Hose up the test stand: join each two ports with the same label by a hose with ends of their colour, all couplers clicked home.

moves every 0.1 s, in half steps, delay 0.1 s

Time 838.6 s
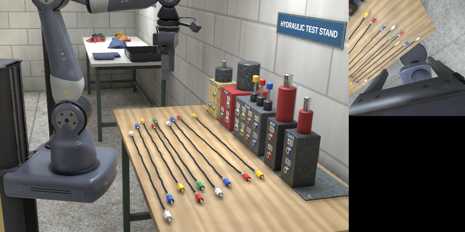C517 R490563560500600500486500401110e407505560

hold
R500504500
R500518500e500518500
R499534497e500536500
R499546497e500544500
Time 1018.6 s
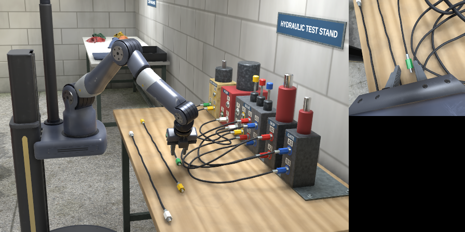C517 R502656632491586550598500519036e451560645

hold
hold
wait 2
R500498504
hold
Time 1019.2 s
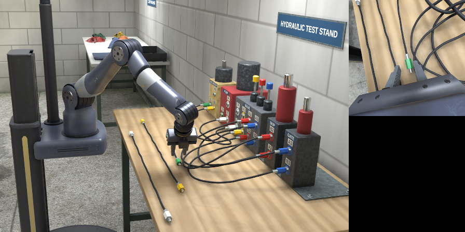C517 R502657632491586549598500518036e452560645

hold
R498500502
hold
R498498504500500500464
R495500513
R489502525
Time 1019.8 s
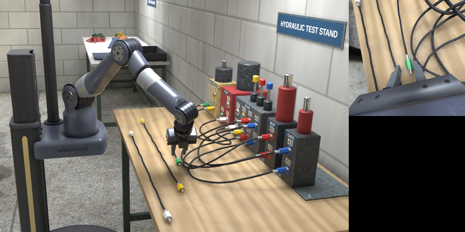C517 R502657633491586549598500518029e452560646

R482504536
R479510542498502500500
R479516544
R482524538500502500500
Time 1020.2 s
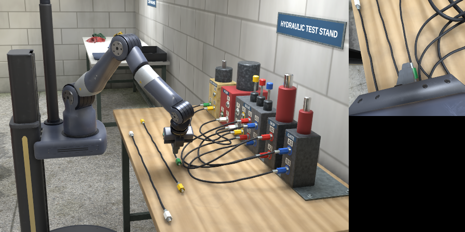C517 R498659641491587549598500517000e450556649

R487532527
R492540517500502500500
R495532510
R498518504500502500531
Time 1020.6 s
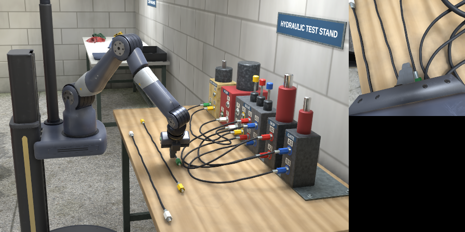C517 R496666646492587549599500516000e451556651

R508508501
R516502502
R522502504
R522502504
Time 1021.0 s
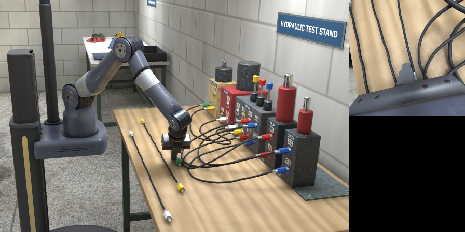C517 R498668646492587549599501515000e453558650

R517504494
R510504483
R509504469
R510504461
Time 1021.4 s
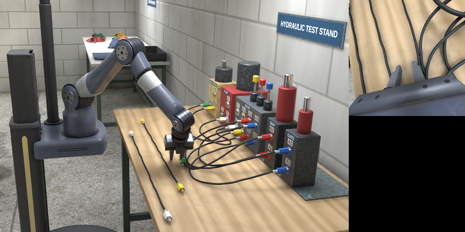C517 R500668645491586550599501516031e454560650

R507504456
R505504454
R504502460
R503502472
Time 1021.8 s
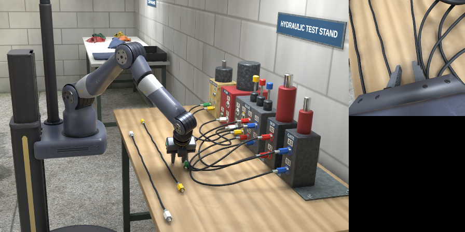C517 R502668637492586550599500516031e455563646

hold
hold
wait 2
R499504490496500498469
R500506486
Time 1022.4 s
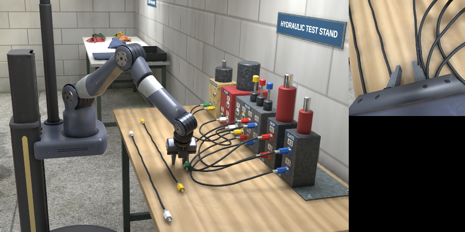C517 R502668635492586550599500516031e455564645

hold
hold
hold
hold
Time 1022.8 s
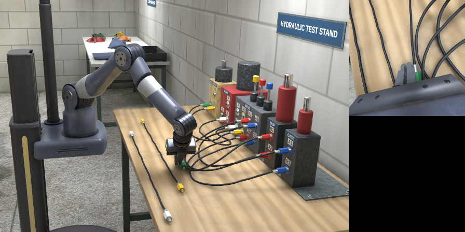C517 R502668634492587549599500516000e454565644

hold
hold
R504506498498502498536
hold
